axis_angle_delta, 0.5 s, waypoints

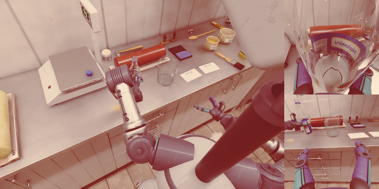R 364 -26 120, 66 73 -17, 74 -67 0, 83, tips 0 -50 96, 8 49 96, -8 49 97. L 446 352 97, 92 34 -21, 34 -94 -4, 47, tips 0 34 94, 8 -24 97, -8 -25 97. Camera -197 140 759, 62 15 -77, 28 -96 4

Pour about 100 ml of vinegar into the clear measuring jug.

right position: -0.1 0.0 0.0; thumb: 0.0 0.1 0.0; index: 0.0 0.0 0.0; middle: 0.0 0.0 0.0
left position: -0.1 0.0 -1.3; rotation: -0.90 -0.35 -0.26 1.4; gripper: 3.3; thumb: 0.0 -4.0 -1.4; index: 0.0 3.5 -1.7; middle: 0.0 3.5 -1.6
